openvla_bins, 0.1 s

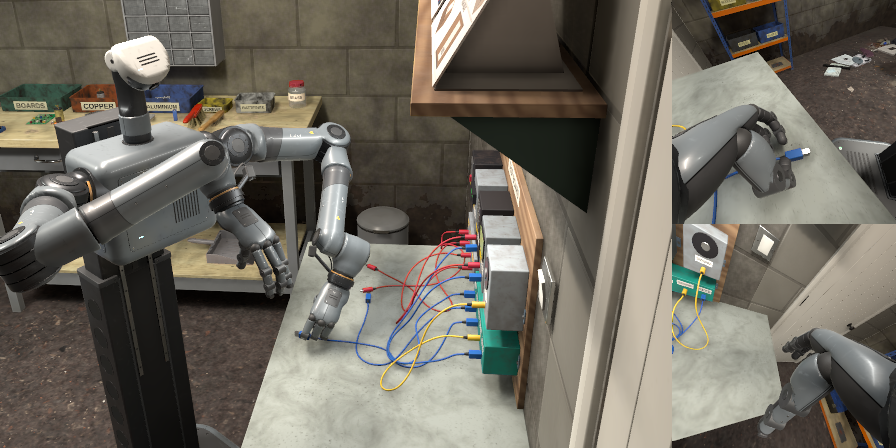R -137 92 1302, 3 89 45, 73 29 -62, 96, tips 17 -13 122, 29 106 123, 6 107 125, -18 107 121. L -63 259 1680, -34 73 59, 20 -56 80, 9, tips 17 -29 108, 26 -64 109, 6 -44 75, -13 -40 66. Base. Camera 1002, -3 -89 -45

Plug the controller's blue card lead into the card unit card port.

128 128 128 128 128 128 255 128 128 128 128 128 128 128 128 128 128 128 128 126 129 130 128 128 128 24 128 128 128 128 128 128 128 128 128 128 128 128 128 128 128
